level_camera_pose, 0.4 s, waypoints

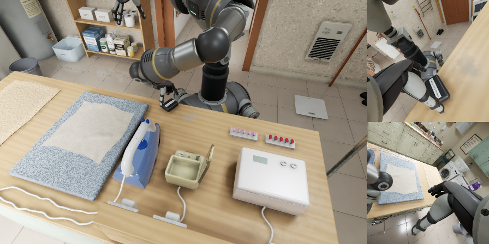R -196 325 806, 0 100 0, -88 0 -48, 81, tips 13 -10 103, 18 89 104, 3 90 105, -11 90 102, -24 88 86. L -63 623 693, 15 98 -14, -68 0 -73, 61, tips 13 11 103, 13 -89 104, 5 -37 63, -8 -34 55, -18 -32 51. Camera 670, 0 75 66, 100 0 0
R451581452500600500412500452081t500500500i500500500m500500500r500500500l500500500 L484656423515598486432500427061t500500500i500500500m500500500r500500500l500500500

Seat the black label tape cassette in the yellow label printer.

L484659423515598485431499427049t500491501i500508501
